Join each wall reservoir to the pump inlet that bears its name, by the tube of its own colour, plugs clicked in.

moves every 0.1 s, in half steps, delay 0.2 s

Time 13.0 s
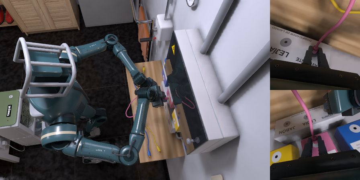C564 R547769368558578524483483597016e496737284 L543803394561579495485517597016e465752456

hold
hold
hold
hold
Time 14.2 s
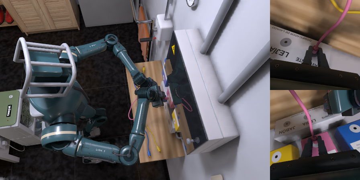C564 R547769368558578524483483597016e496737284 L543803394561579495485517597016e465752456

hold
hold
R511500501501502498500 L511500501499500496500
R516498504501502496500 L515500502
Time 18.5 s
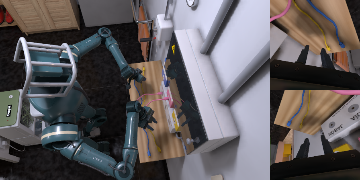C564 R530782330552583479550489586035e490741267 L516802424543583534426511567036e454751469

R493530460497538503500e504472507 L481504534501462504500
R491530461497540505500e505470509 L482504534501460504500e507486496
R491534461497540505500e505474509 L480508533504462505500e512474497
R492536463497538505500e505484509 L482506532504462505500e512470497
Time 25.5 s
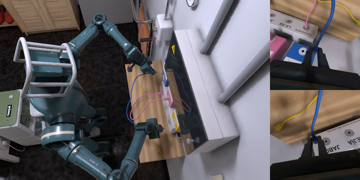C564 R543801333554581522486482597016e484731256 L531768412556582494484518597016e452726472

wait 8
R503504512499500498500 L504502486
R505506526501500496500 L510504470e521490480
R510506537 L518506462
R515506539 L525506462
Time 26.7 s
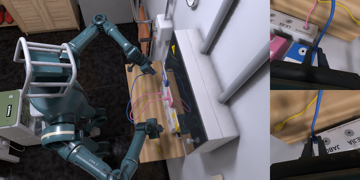C564 R543801334554581522486483597016e485731257 L531768412556582494484518597016e452726472

R517506537 L525506470
R516504527e514496529 L524504481
R516500514 L520500490
R514498506 L516498498499500498500
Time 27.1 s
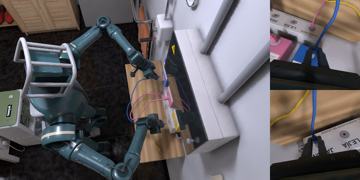C564 R546802341555580522486483597016e489733264 L536770404556583494484517597016e459725466

R513498503 L513498503
R513500503 L511502503
R513500501 L513500503
R513500501 L513500501
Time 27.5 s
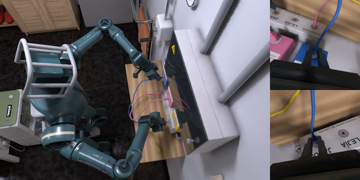C564 R549802343555580523486482597016e490732267 L539769403557582494484518597016e460726464

hold
L504500501
L504500501
hold
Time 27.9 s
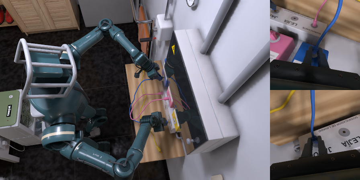C564 R550802344555580523486482597016e491732268 L541770403556582494484518597016e461727463

hold
hold
hold
hold
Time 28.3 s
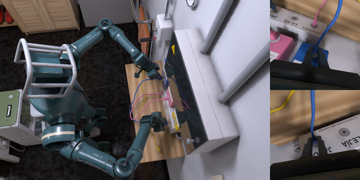C564 R550802344555580523486482597016e491732268 L541770403556582494484518597016e461727463

hold
R509500502499500498500 L509500502501500496500
R513500503499500496500 L515500502502500493500
R517500501 L519500503
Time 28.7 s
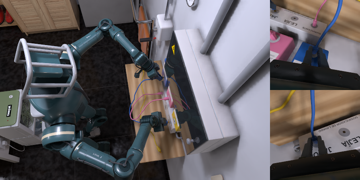C564 R550802344555580523486482597016e491732268 L541770403557582494484518597016e461727463

R519500503501500498500 L519498503
R521500502 L522498504
R521500502 L524500504
R521502502
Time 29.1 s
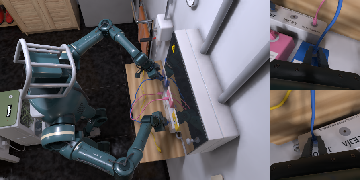C564 R552802344556580522486483597016e491732269 L542770404558582495484517597016e462727462

R515504502 L518502503
hold
L516502504
hold
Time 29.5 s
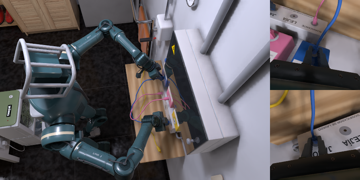C564 R553803344556580522486483597016e491733269 L543770404558582495485517597016e462727462

hold
R504502501 L507502502
R498502499 L498500501
R496502499 L496500501
L496500501
hold
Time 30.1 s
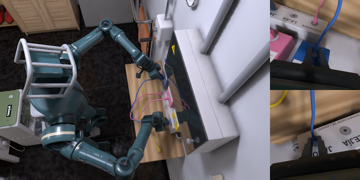C564 R553803344557579523486482597016e491733268 L544770404558581495485517597016e462727462

hold
R496500499500500500520 L496500501500498500520
hold
hold
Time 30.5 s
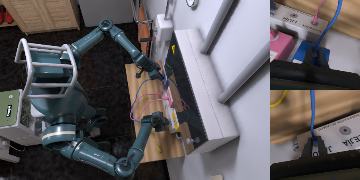C564 R553803344557579523486482597016e491733268 L543770404559580495485517597017e462727463

L500500500
hold
hold
R489494497 L486492502
R470480488 L460476505
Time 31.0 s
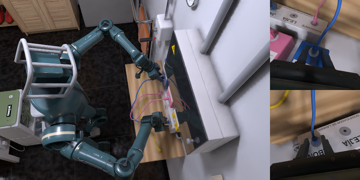C564 R552803344557579523486482597036e491733268 L543770404559581495484517597036e461727463

R451472472499500502500 L435470520499500502500
R441474452 L423478542499500504500
R448490440497504505500 L434502560501492504500
R465504433497514505500 L454526567504478505500
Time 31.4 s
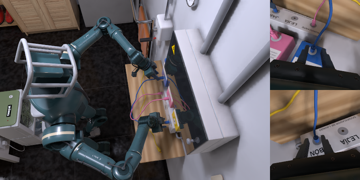C564 R548800342557579523486482597036e488731263 L538767405559581495484517597036e457725467

R481514439495524505500 L475540561504466505500
R493514452495530504500 L487540551504462505500
R497508468495532504500e507494510 L490538544505462503500
R499506473494532502500 L493538541505462503500
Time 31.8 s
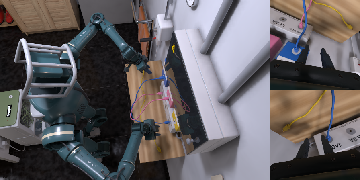C564 R538799328556581516495484599036e482730253 L525770418556582504470516594036e448727475

R500504477494532502500 L494536537505462503500
R500506479494532502500 L495536535505462503500
R501502481494532502500 L495534533507462502500
R501502481494532502500 L495536533505462503500
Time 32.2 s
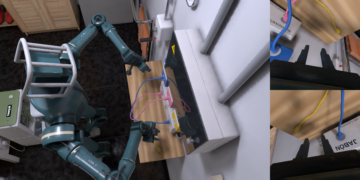C564 R538800322556583500518488598036e484730255 L523778427551583522445512583036e450729474

R501502483494532500500 L495534533505462503500
R500504484494534500500 L494536531505464503500
R500504485494534502500 L496536530505464503500
R500504485494532502500 L496536530505462503500
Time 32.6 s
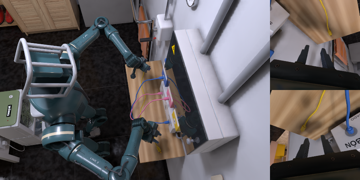C564 R538801318554583484540492591036e487730260 L522785434541583538424508565036e454731471

R500506484494532500500 L494536531507462502500e521510480
R498510484494532500500 L493540529507462502500
R498512486494532502500 L493542529504462501500
R498514486494532502500 L493546529505464503500
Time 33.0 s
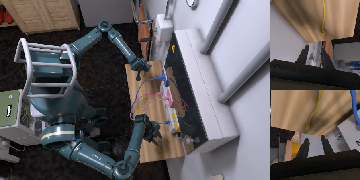C564 R538802315548582470558495581036e490731266 L521791439529582549411504545036e458734468

R498520486494530502500 L493550527505466503500
R499524488496526499500 L494552524504468501500
R499530490496520499500 L495554518502474501500
R498536492498514501500 L496552514502482501500
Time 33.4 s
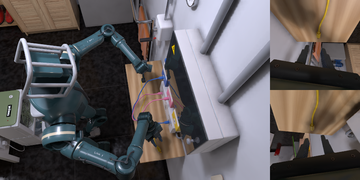C564 R538805312539581456576499565036e492734271 L520801445513581558402501520036e461739464

R499530496498508501500 L498538507502490499500
R499516498 L501518502
L500504500
hold
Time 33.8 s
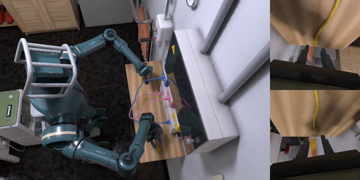C564 R538812310532580449584500554036e493738274 L519812449501579561400500502036e463745461

hold
R506524492 L503524510498500501500
R513546486 L503546518496500501500
R514550484 L502550520
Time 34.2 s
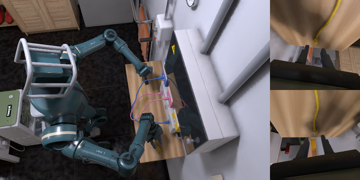C564 R538812310532580449584501554036e494739275 L519813449502579561400500502036e463745461

R511534487499500498500 L502536516498502501500
R504520493 L500520508
hold
hold
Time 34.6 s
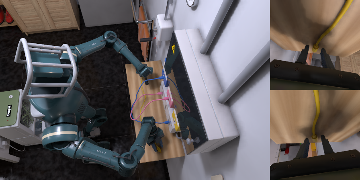C564 R540821307532580449584500554036e494743275 L519822453501580559400500502036e463749461

hold
hold
R499500498500500500464 L500500500500500500464
hold
R500500500
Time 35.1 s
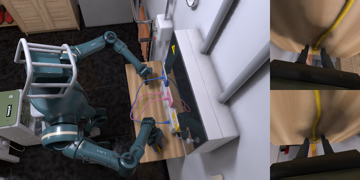C564 R540822307533579449584500554035e493744275 L519823453501581559400500503036e463749461

hold
hold
hold
R500496500 L500494500
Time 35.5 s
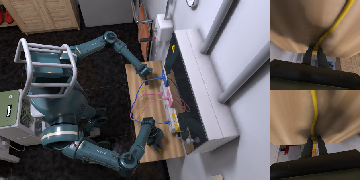C564 R540822307533579449584500554016e493744275 L519823453501581559400500503017e463749461

R500480500502496499500e501480496 L496468495499504498500
R501460502502492499500e496468487 L491436490497508497500
R501444504502486499500 L482412480492516494500
R501440504504480499500 L475400470491522490500
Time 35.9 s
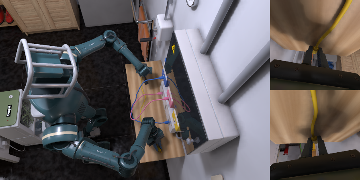C564 R540819307534580450583499555016e493742275 L519819452504581559400501505016e462748462

R499446504504476499500 L466404462489528489500
R500448506504474499500 L467406457489530489500
R500452508504474499500 L468412453486532487500
R502454508504474499500 L469418448486534487500
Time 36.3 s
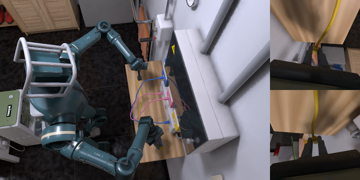C564 R540807308541580457574498567016e491734269 L513798446519584551403509522016e455738471

R502458506504474499500 L474428443488534487500
R500458506504474499500 L482438434488534487500
R500460506504476499500 L490450426486534485500
R500462506504476499500 L493460423486534485500
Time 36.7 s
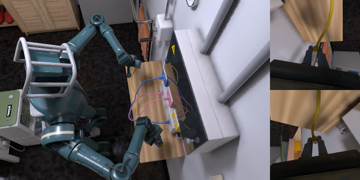C564 R540799309548581467562495579016e488729262 L508783436536585538411520540016e446731477

R500462508506474498500 L498468418486534485500
R498464509506474498500 L504476410486534487500
R500464506503474497500 L509484404486536487500
R500464508503474497500 L514492401486536485500
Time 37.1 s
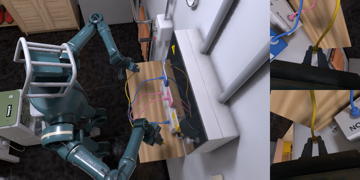C564 R540791311554581479546492588016e483726256 L506774420553583519426534558016e445729477

R501462510504474499500 L518498400486534485500e531506477
R499464511504474499500e475490476 L520504399487534485500
R498466509504474499500 L524510400487534485500
R501464510504474499500 L529520403486534485500
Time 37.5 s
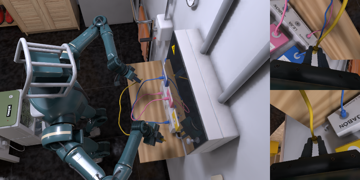C564 R540783313559581492528489595016e478724250 L509772400563578497446547570016e452730473

R501464512504474499500 L539540410486534485500
R504466513506474498500 L549558422488532487500
R504466515506476498500 L555574445491524490500
R507470517504478499500 L561584464492518492500
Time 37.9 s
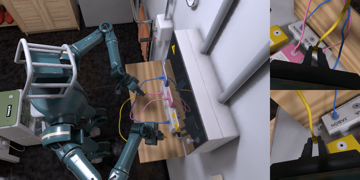C564 R540775315560580507507486599016e474722245 L517778378567568471473559576016e459736466

R507474519502480499500 L563582480494512493500
R510478520504482499500 L563572487496508495500
R514486521504486499500 L558552492498506499500e516518475
R516494520502492499500 L546534495
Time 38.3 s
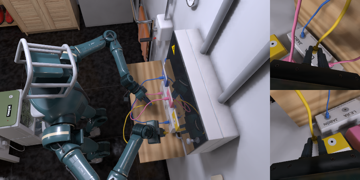C564 R541769319558579519492483598016e472721244 L529794370567563460485564576016e463748461

R511498516500496500500 L529516500500500500500
L511508501
hold
hold
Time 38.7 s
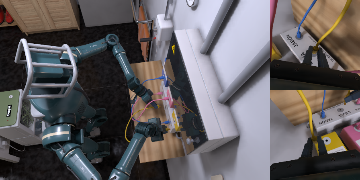C564 R544767322557579523486482597016e473721246 L538800369566562458487564575016e466751456

hold
hold
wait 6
R504502513499498498500 L504504499499500498500
R508506529501496496500 L510510499501502498500
